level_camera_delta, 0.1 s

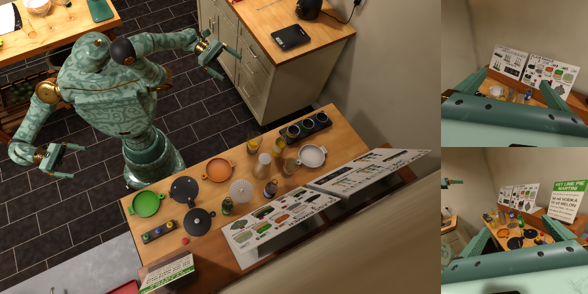R -561 1025 437, 99 7 -13, -13 -4 -99, 110. L 36 887 790, 81 14 -57, -59 12 -80, 110. Base. Camera 1444, 0 90 44, 100 0 0

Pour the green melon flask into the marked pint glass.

R501500500 L501500500500500500500 B512549541
